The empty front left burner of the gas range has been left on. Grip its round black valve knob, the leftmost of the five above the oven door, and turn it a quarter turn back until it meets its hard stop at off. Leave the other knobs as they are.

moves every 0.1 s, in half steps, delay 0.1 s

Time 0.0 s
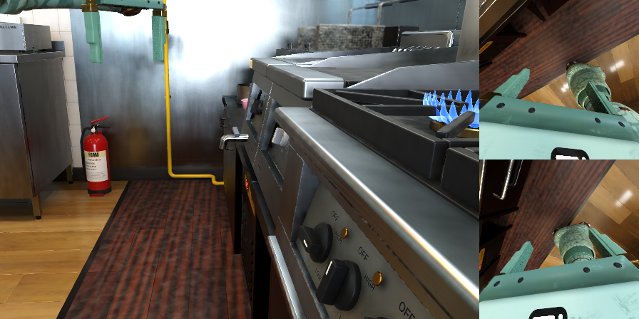C516 R429506337501600500436500423110e371451293 L455509419500600500436500423110e437476486

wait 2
L503500503500502498500
L508502508501504496500
R498498500 L515504514500506492500
Re498498501 L519504517500508490500e488516509
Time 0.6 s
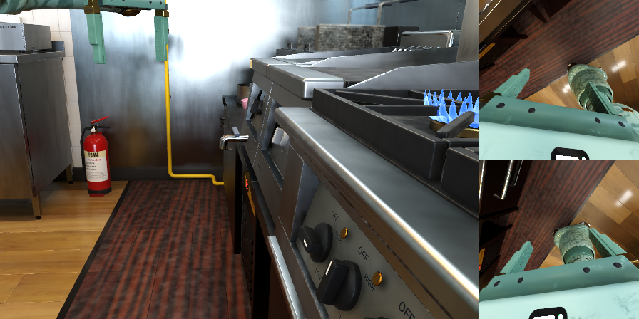C516 R429506337500600500436500423110e371451293 L457509421503600500434502425110e435477487

R498498501 L524506520501512488500
L528510519501514486500
L528512519502516484500
L529514517502520484500
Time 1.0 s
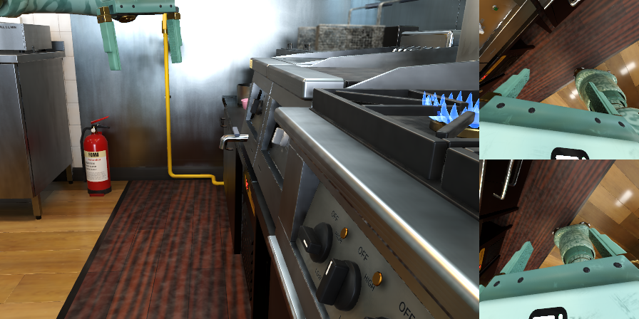C516 R429506337501600500436500423110e371450293 L463512425513599500427510432110e432480489

L530516513502522484500
Re500500498 L530518505502524484500e498578489
L528518496502526484500e507592479
L531522483502534482500e510590474
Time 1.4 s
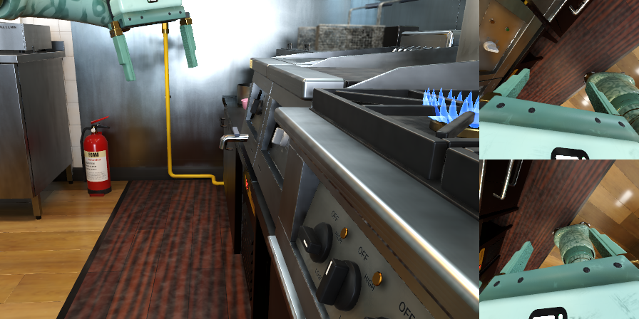C516 R429506337501600500436500423110e371450293 L469515427523597499419518444110e430489490

L532522470502536482500e513576470
L526514467504532484500e515554471
L519508470503528486500e515540473
L516504469501524488500e512536474
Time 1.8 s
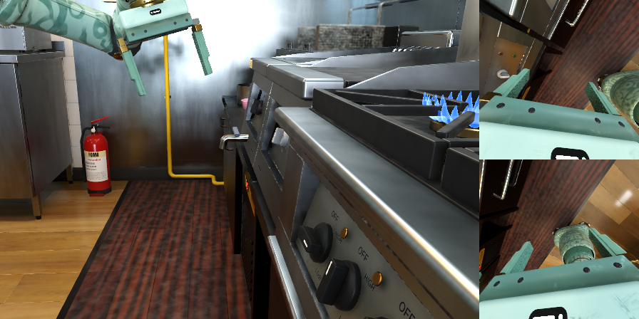C516 R429506337501600500436500423110e371450293 L475519421533594494411529466110e433502483

L515502471503520488500e511532478
L512500476502516490500
L506498483502512492500
L502498490
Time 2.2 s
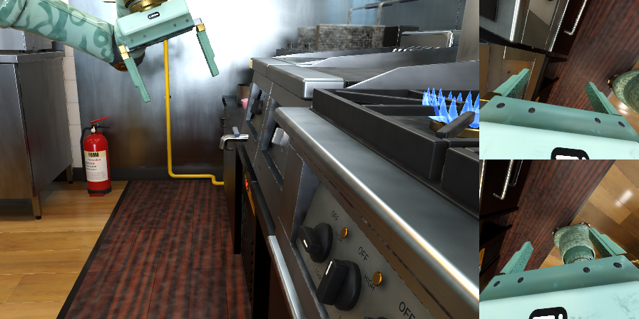C516 R429506337501600500436500423110e371450293 L478519416539592491409536478110e435506479

hold
hold
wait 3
L498498501500502500500
hold
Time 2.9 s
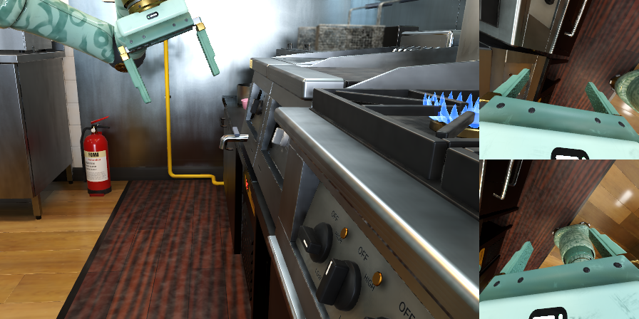C516 R429506337501600500436500423110e371450293 L478519415539592491410537478110e436506479

hold
L500500498500500498496
L505508487501498494500
L511516472505496489493e516488493
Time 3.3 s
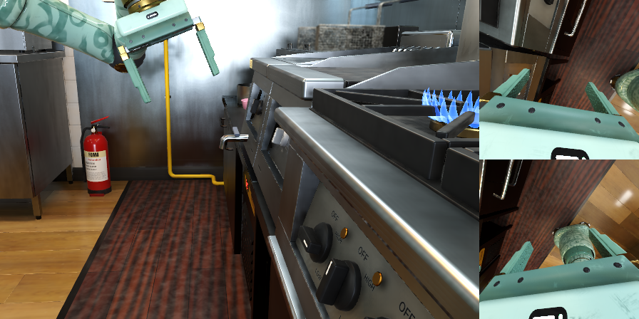C516 R429506337501600500436500423110e371450293 L478520415540591491410538479106e436507478

L518526459507496481500e525488483
L524536450509496478490e530510462
L529542439510496474500e527546437
L531546431511496470490e518574416
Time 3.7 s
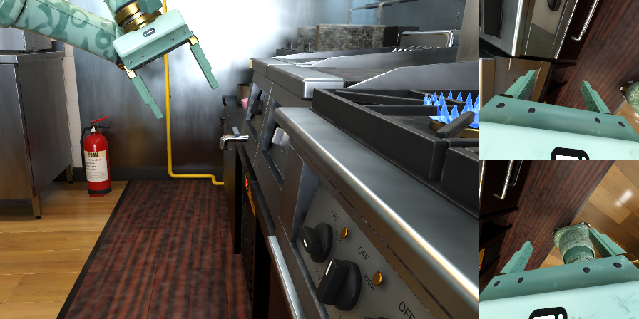C516 R429506337501600500436500423110e371450293 L483527406553585499417551479089e442509470

L532548427511496470500
L534546426511498470490
L533546428511500470500
L535548430509500469488
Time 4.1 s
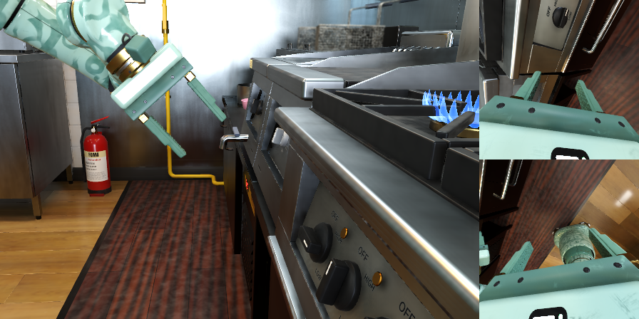C516 R429506337501600500436500423110e371450293 L490537390570571508430570483069e443524451

L538548433509502469500
L540548433510504467487
L546548437510504467500
L549546440507506469500e514496448
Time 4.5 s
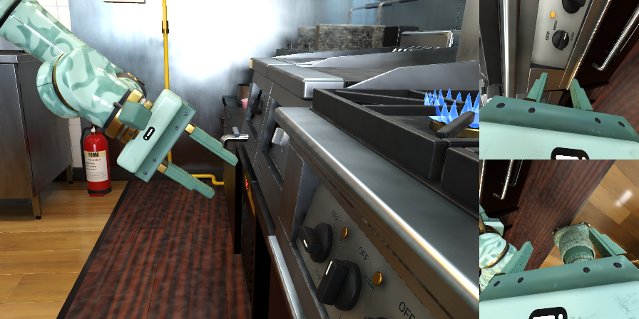C516 R429506337501600500436500423110e371450293 L499548376584552512448585490044e444528439

L549540450505508470500e514492456
L546532464504508474500e511494463
L538522476503506480500
L528514484501506486500
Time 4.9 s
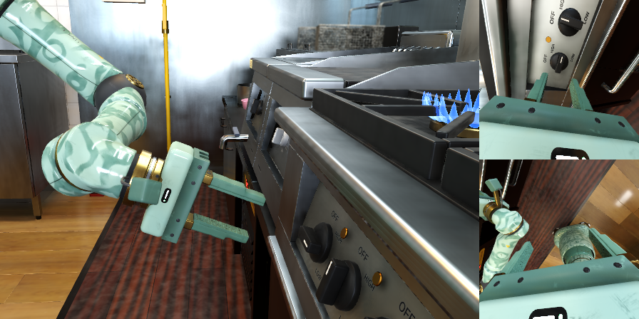C516 R429506337501600500436500423110e371450293 L510556366594533511467594496044e446527430

L516508493
hold
L500500500500500500500
hold
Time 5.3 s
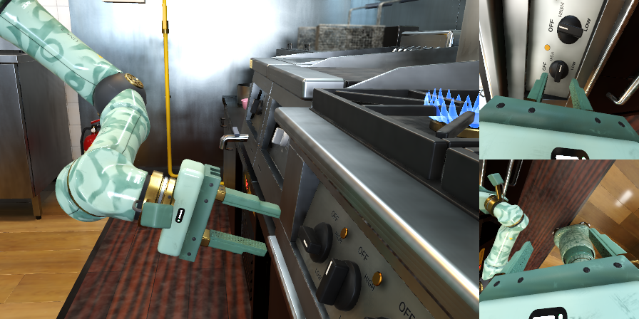C516 R429506337501600500436500423110e371450293 L513558365595529509471596497044e447526429

hold
L511504507
L526508512500500500494
L538512515
